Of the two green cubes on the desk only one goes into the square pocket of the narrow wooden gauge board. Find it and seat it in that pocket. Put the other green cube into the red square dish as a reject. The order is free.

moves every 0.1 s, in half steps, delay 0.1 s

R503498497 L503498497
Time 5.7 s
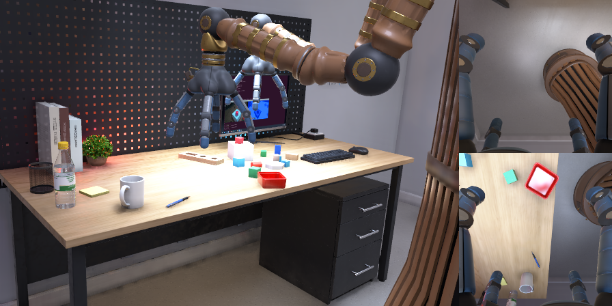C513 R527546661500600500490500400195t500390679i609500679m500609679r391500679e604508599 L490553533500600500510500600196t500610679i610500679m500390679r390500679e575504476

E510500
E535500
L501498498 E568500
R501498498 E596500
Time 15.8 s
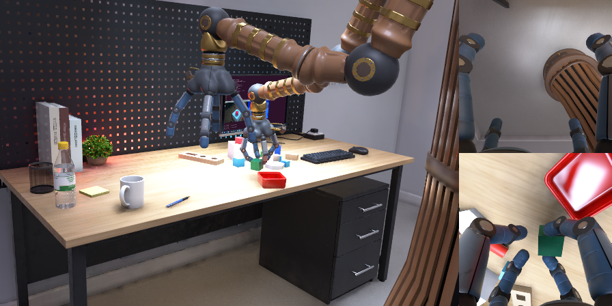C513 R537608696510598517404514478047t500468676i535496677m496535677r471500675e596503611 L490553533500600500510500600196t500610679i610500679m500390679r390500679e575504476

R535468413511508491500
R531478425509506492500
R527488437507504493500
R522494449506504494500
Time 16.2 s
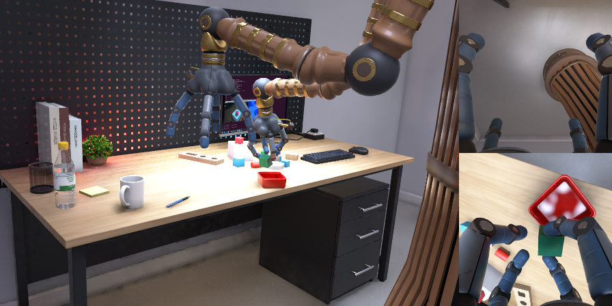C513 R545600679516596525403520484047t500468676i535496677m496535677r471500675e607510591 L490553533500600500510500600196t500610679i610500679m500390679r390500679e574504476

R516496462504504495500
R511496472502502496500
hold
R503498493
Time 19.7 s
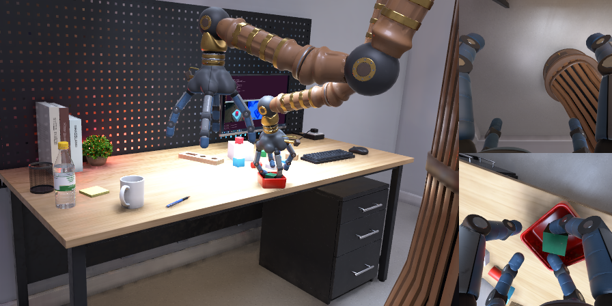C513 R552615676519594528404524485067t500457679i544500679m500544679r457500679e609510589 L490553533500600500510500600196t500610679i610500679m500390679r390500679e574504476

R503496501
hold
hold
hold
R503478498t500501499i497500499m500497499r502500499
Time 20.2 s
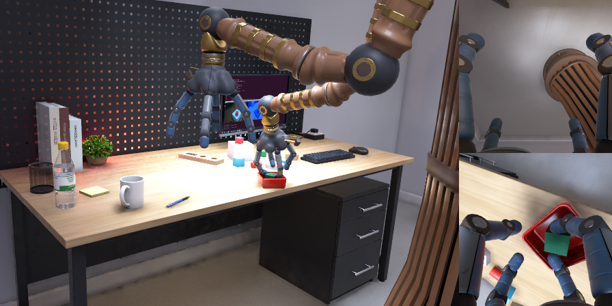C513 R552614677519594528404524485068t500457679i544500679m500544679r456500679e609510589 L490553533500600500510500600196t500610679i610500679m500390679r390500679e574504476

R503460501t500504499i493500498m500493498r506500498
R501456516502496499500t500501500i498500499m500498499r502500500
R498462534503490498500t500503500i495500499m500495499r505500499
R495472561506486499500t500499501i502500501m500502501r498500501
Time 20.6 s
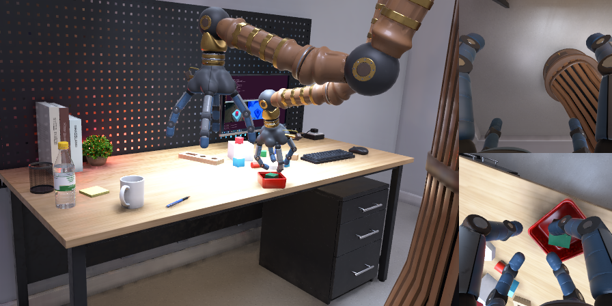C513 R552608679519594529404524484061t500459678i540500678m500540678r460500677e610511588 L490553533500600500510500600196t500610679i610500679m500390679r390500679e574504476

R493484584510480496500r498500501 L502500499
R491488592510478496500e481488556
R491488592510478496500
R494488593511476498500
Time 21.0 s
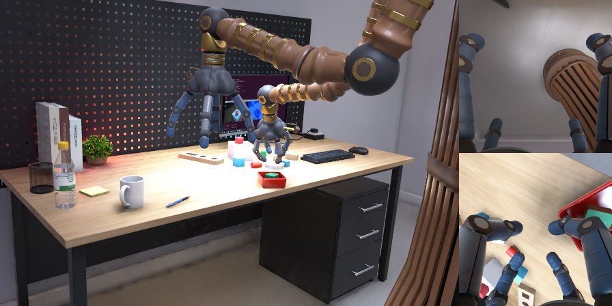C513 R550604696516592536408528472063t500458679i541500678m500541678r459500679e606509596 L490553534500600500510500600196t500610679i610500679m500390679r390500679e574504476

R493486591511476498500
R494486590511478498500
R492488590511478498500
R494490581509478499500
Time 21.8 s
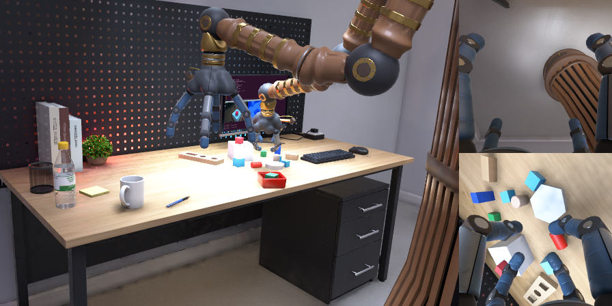C513 R546600734507586551422536449064t500458679i542500679m500542679r458500679e598500620 L490553534500600500510500600196t500610679i610500679m500390679r390500679e575504476

R500492519
R501496506503498501500
hold
hold
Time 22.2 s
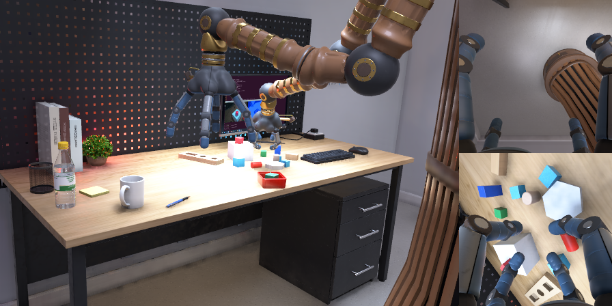C513 R546600740505585553425538446064t500458679i542500679m500542679r458500679e597498623 L490553533500600500510500600196t500610679i610500679m500390679r390500679e575504476

hold
R502496499
L503500498
L503504498
Re500506504 L502506499e495506503
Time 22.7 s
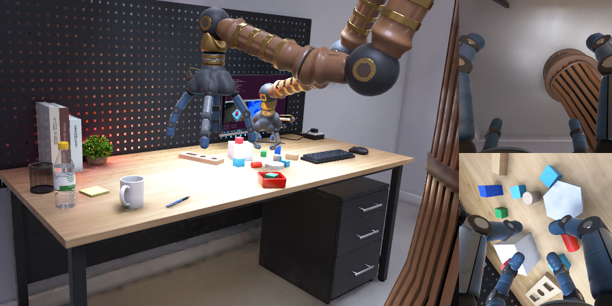C513 R546600740505584553425538446064t500458679i542500679m500542679r458500679e597498623 L490553533500600500510500600196t500610679i610500679m500390679r390500679e575504476

L501508497e495510503
R502496496e503514501 L502510496e495512503
Re500514500 L502512496e497512502
Re500518500 L503514498e495516503
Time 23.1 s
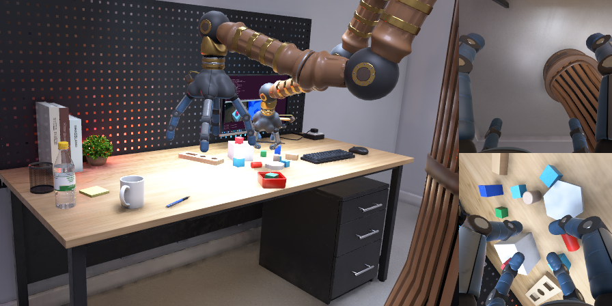C513 R545599740504584553425538446064t500458679i542500679m500542679r458500679e599501623 L490556533500600500510500600196t500610679i610500679m500390679r390500679e575506476

Re500520500 L502516499e495518503
Re500522500 L501520497e495520503
Re502524499 L501522497e495522503
Re502526499 L502524499e497524502
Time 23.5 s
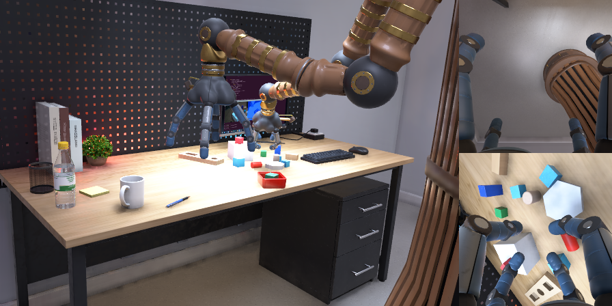C513 R545599740505585553425538446064t500458679i542500679m500542679r458500679e600506621 L490560533500600500510500600196t500610679i610500679m500390679r390500679e575511476

Re501528497 L503526498e497526502
Re501530497 L502528496e497528502
Re502532499 L501530497e496530505
Re502534499 L502530499e496532505
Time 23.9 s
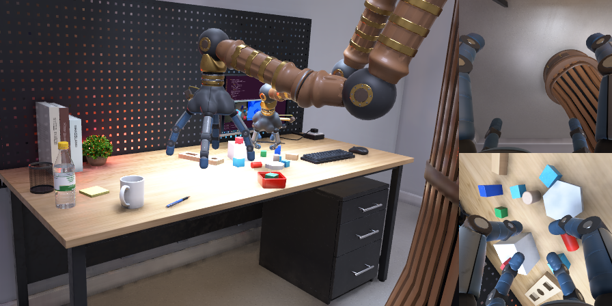C513 R545599739504585553425538446064t500458679i542500679m500542679r458500679e601513619 L490567533500600500510500600196t500610679i610500679m500390679r390500679e575517476

R502496499e500536500 L503532498e497534502
Re500536500 L502534496e497536502
Re500538500 L501536497e497536502
Re500538500 L502538499e495538503
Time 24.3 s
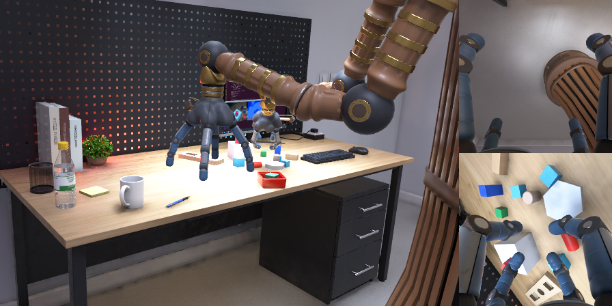C513 R545599740504584553425538446064t500458679i542500679m500542679r458500679e602522618 L490573533500600500510500600196t500610679i610500679m500390679r390500679e575525476

Re499540503 L502538499e497538502
Re499540503 L502540499e497540502
Re498540504 L503540498e497540502
R502496499e499538506 L502542496e497540502
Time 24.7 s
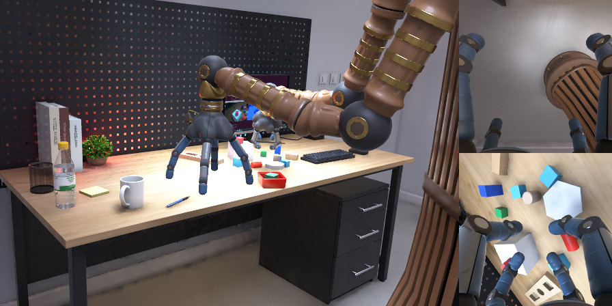C513 R545599740504584553425538446064t500458679i542500679m500542679r458500679e603531617 L490584534500600500510500600196t500610679i610500679m500390679r390500679e574534476

Re499538506 L501544497e497538502
Re497536507 L502544499e497538502
Re497536507 L502544499e498538501
Re495536508 L502542496e498538501
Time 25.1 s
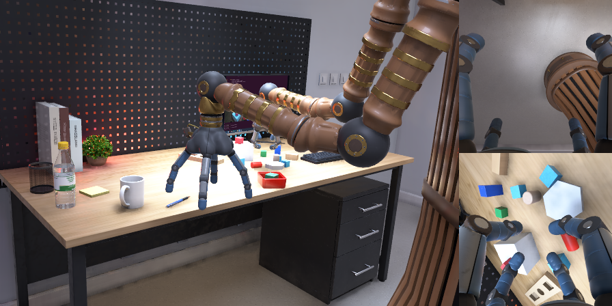C513 R545599739504584553425538446064t500458679i542500679m500542679r458500679e603541617 L490594534500600500510500600196t500610679i610500679m500390679r390500679e575543476

Re495536508 L502540496e498538501
Re496536509 L502538499e497538502
Re496536509 L502538499e497538502
Re496536509 L502536499e497538502
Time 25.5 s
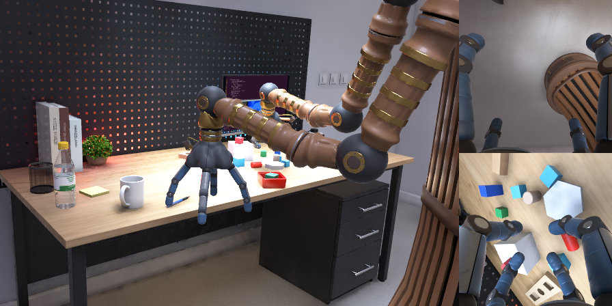C513 R545599740504584553425538446064t500458679i542500679m500542679r458500679e603549617 L490602533500600500510500600196t500610679i610500679m500390679r390500679e575552476

Re496534512 L502538496e497538502
Re496534512 L502538496e497538502
Re495534510 L502538499e497538502
Re494534513 L502538499e498538504
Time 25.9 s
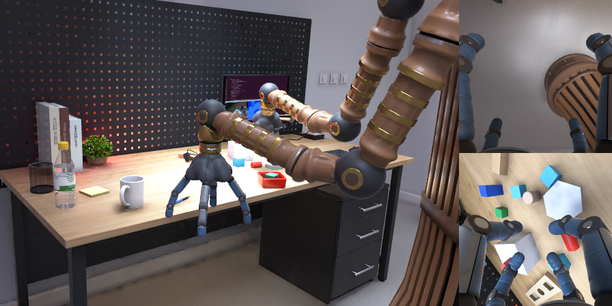C513 R546599740504584553425538446064t500458679i542500679m500542679r458500679e603557618 L490612533500600500510500600196t500610679i610500679m500390679r390500679e575560476

Re494534513 L501538497e498538504
Re494534513 L502538499e497538502
Re494532513 L502538499e497538502
Re495532515 L502538499e497538502
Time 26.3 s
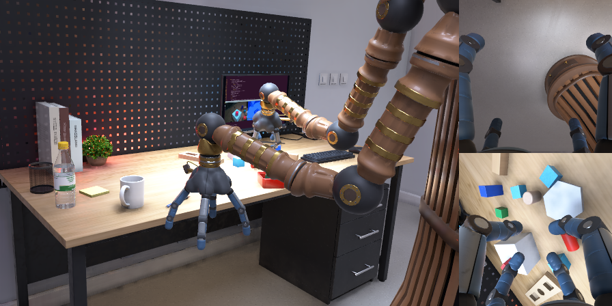C513 R546599740504584553425538446064t500458679i542500679m500542679r458500679e602566620 L490621533500600500510500600196t500610679i610500679m500390679r390500679e575569476

Re493532516 L502538499e497538502
Re492532514 L501538497e497540502
R502498499e493532516 L502536496e497540502
Re493532516 L503536498e497540502
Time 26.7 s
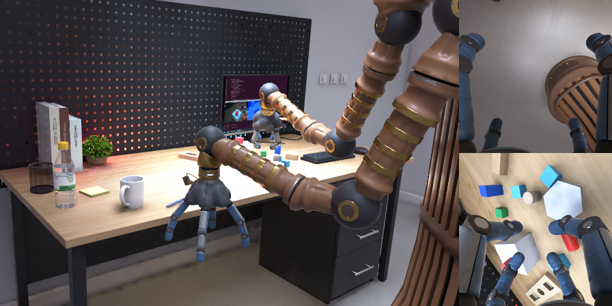C513 R546599740504584553425538446064t500458679i542500679m500542679r458500679e601573622 L490630533500600500510500600196t500610679i610500679m500390679r390500679e575578476

Re492530517 L502534499e497540502
Re492530517 L502532499e495538503
Re493528516 L501530497e495536503
Re493524516 L501530497e497532502
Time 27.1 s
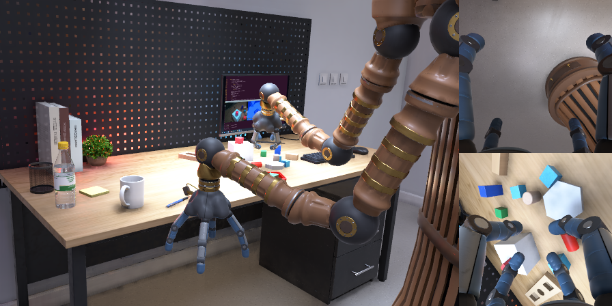C513 R546599740504584553425538446064t500458679i542500679m500542679r458500679e600581625 L490637533500600500510500600196t500610679i610500679m500390679r390500679e575587476

Re494520513 L502528499e497528502
Re494518513 L502524499e497524502
Re496516512 L502522499e497522502
Re495514510 L502522499e497520502
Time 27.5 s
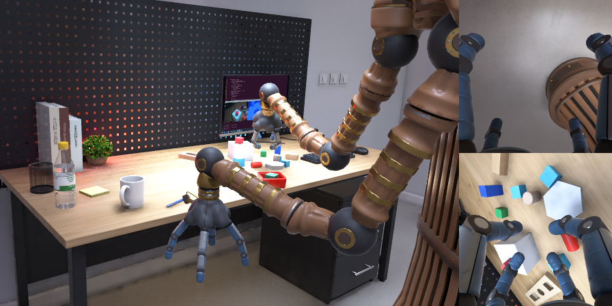C513 R546599740504584553425538446064t500458679i542500679m500542679r458500679e599586628 L490643533500600500510500600196t500610679i610500679m500390679r390500679e574594476

Re495512510 L502520499e497518502
R501500497e496512509 L501516497e497516502
Re495510508 L501514497e497514502
L502512499e498512504
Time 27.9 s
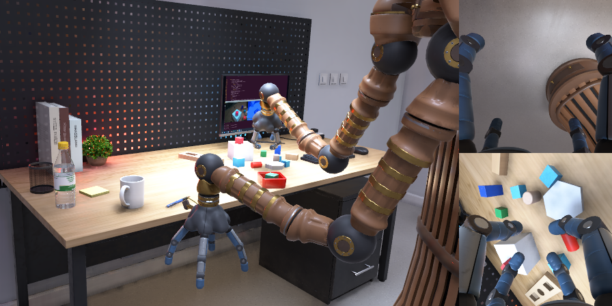C513 R545599740505584553425538446064t500458679i542500679m500542679r458500679e599589630 L490648533500600500510500600196t500610679i610500679m500390679r390500679e574599476

L502510499e498508504
L502506499e497506502
L501504497e497504502
hold
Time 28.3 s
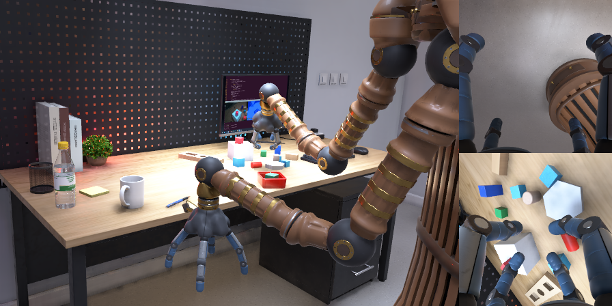C513 R545599740505584553425538446064t500458679i542500679m500542679r458500679e598591630 L490650533500600500510500600196t500610679i610500679m500390679r390500679e574601476

L502500499
hold
hold
R505492516
R506486536
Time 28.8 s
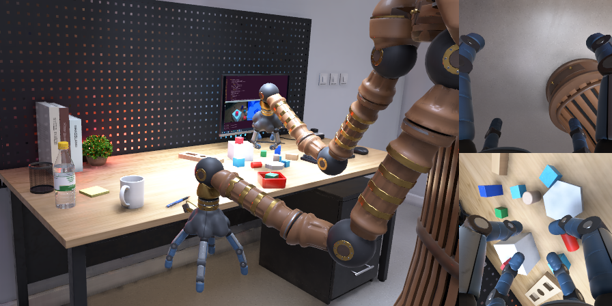C513 R545599740505585553425538446064t500458679i542500679m500542679r458500679e598591631 L490650533500600500510500600196t500610679i610500679m500390679r390500679e575601476

R508480556
R510478569498502501500
R511478583
R512484589
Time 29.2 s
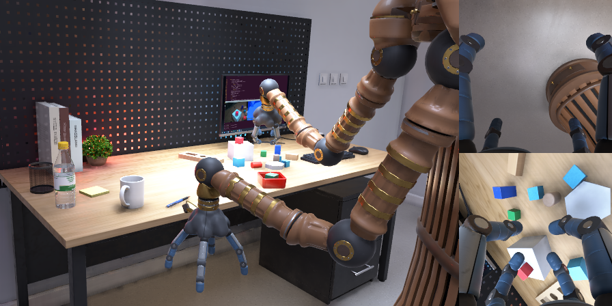C513 R547596754505585552424537447064t500458679i542500679m500542679r458500679e596585639 L490650533500600500510500600196t500610679i610500679m500390679r390500679e575601476

R513492590503502501500
R513502590
R510520585
R509536576501502502500
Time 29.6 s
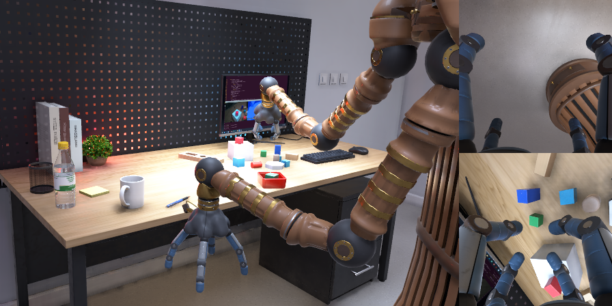C513 R549596775506585552424538448064t500458679i542500679m500542679r458500679e594573652 L490650533500600500510500600196t500610679i610500679m500390679r390500679e575601476

R508546563
R508546551
R507542538
R506534529
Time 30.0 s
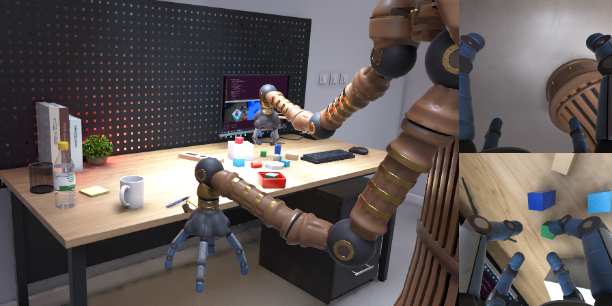C513 R551606789507586551423537448064t500458679i542500679m500542679r458500679e592564660 L490650533500600500510500600196t500610679i610500679m500390679r390500679e575601476

R505524520
R504514514
hold
hold
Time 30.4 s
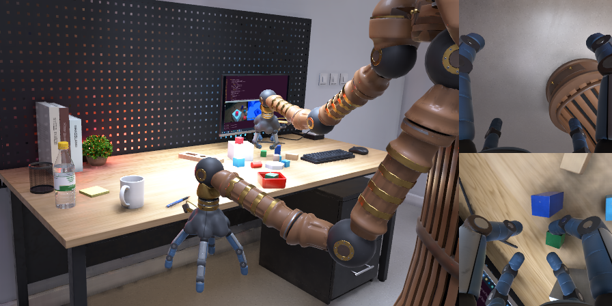C513 R551612793506585552423537448064t500458679i542500679m500542679r458500679e592560662 L490650533500600500510500600196t500610679i610500679m500390679r390500679e575601476

hold
hold
R499502503500504500500
R495504508
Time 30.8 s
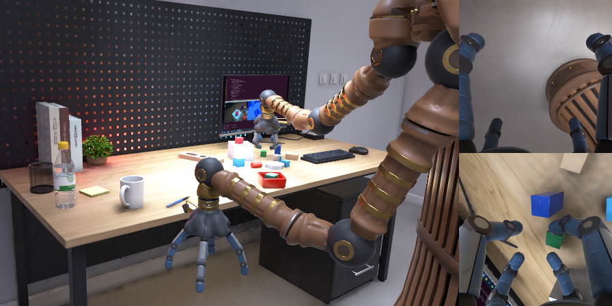C513 R551612793506585552423537449064t500458679i542500679m500542679r458500679e592560662 L490650533500600500510500600196t500610679i610500679m500390679r390500679e575601476

R493508507503504501500
R495514503
R497518499
R502518499500500500500
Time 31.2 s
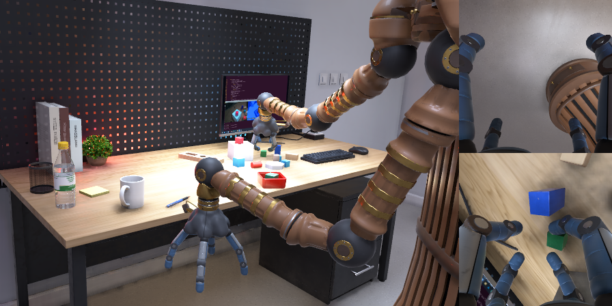C513 R550615795508585553421538451064t500458679i542500679m500542679r458500679e590557664 L490650533500600500510500600196t500610679i610500679m500390679r390500679e575601476

R503514498
R502508496t500503500i498500500m500498500r503500500
R501504494t500508500i492500500m500492500r508500500
R501500494t500512500i489500500m500489500r512500500
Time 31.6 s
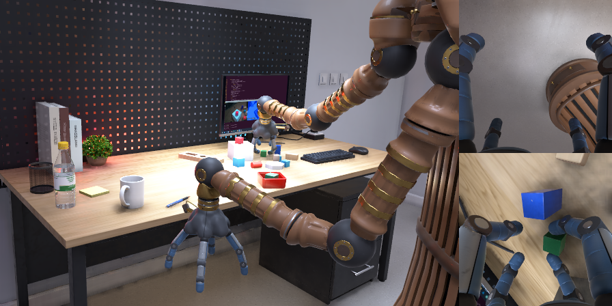C513 R550619795508585553421538451062t500460679i541500679m500541679r459500679e589557664 L490650533500600500510500600196t500610679i610500679m500390679r390500679e575601476

R501498494t500512500i489500500m500488500r512500500
R501498494t500507500i489500500m500489500r511500500
R500500493t500500499i497500498m500497498r502500498
Rt500501498i494501496m501495496r504500497
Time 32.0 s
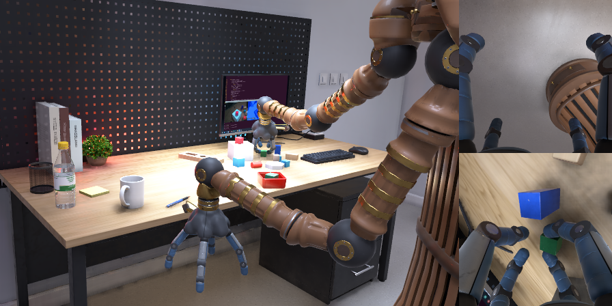C513 R549619795508585553421538451039t500472679i531499680m499531680r472500679e589558663 L490650533500600500510500600196t500610679i610500679m500390679r390500679e575601476

R503498493t500503497i492502494m502492494r505500495
R503498493
hold
hold
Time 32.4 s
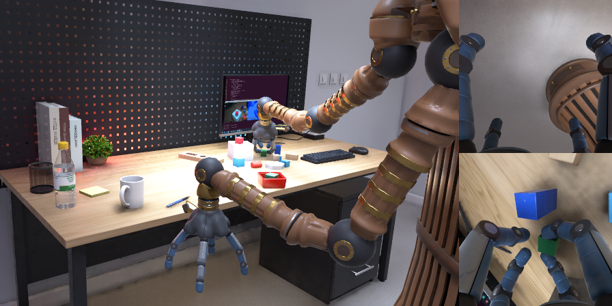C513 R549620794508585553421538451035t500474676i529497676m497529677r477500674e590559662 L490650533500600500510500600196t500610679i610500679m500390679r390500679e575601476

hold
hold
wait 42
R502476496
R500454496500498500500
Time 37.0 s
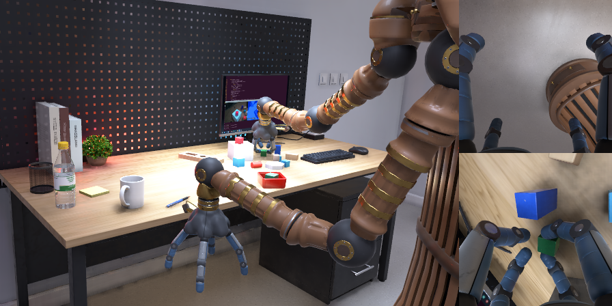C513 R549619794508585553421538451034t500475676i529497676m497529676r477500674e590559662 L490650533500600500510500600196t500610679i610500679m500390679r390500679e575601476

R492436486500492500500
R480428475500486500500
R469422465497478499500
R462416460497472499500
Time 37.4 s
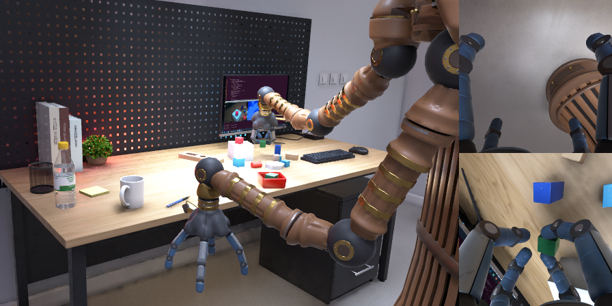C513 R546605790503585553425538445034t500475676i529497676m497529676r477500674e591561661 L490650533500600500510500600196t500610679i610500679m500390679r390500679e575601476

R460412459497470499500
R459416457497468499500
R455424453497468499500
R450434449497470499500
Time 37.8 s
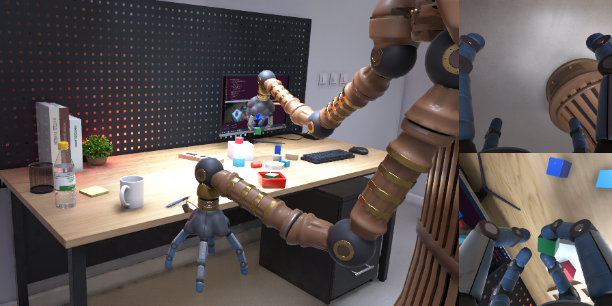C513 R537587781492585552441537429034t500475676i529497676m497529676r477500674e591563660 L490650533500600500510500600196t500610679i610500679m500390679r390500679e575601476

R445448445497470499500
R439464439497468499500
R434480435497468499500
R432494431497468499500
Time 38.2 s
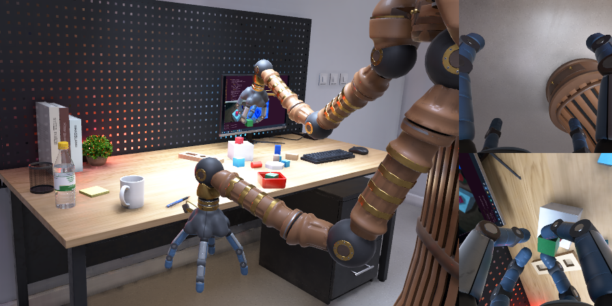C513 R523577769481586548459537417034t500475676i529497676m497529676r477500674e589564659 L490650533500600500510500600196t500610679i610500679m500390679r390500679e575601476

R432508431497468499500
R434520435497470499500
R440536441496470500500
R445550445497468499500
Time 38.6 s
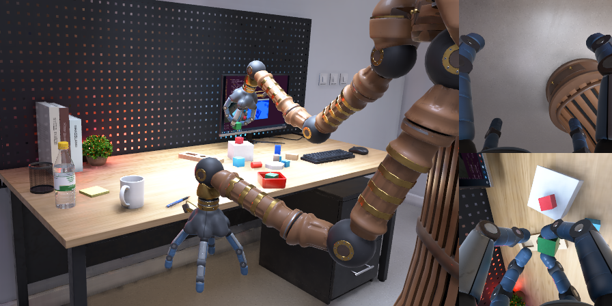C513 R508580754472587541480536409034t500475676i529497676m497529676r477500674e587567655 L490650533500600500510500600196t500610679i610500679m500390679r390500679e575601476

R451564450498468501500
R455572453498470501500
R462568460498474501500
R468560463498476501500
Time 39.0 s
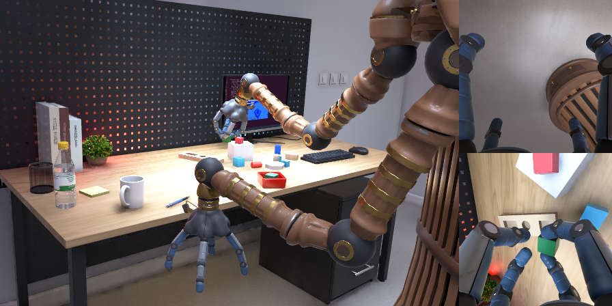C513 R496595744464588532502535406034t500475676i529497676m497529676r477500674e586573649 L490650533500600500510500600196t500610679i610500679m500390679r390500679e575601476

R474548469498480501500
R478536476498484501500
R485524483500490500500
R492514486500494500500
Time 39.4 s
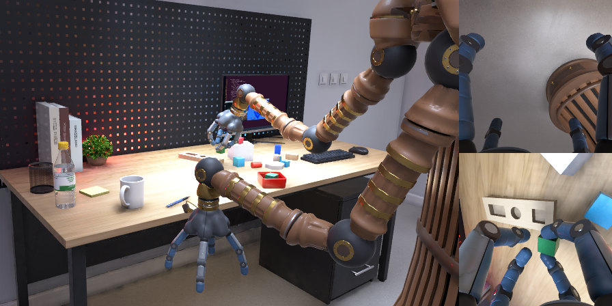C513 R490606738460588525515534407034t500475676i529497676m497529676r477500674e586575646 L490650533500600500510500600196t500610679i610500679m500390679r390500679e575601476

R498506492500496500500
hold
hold
hold
hold
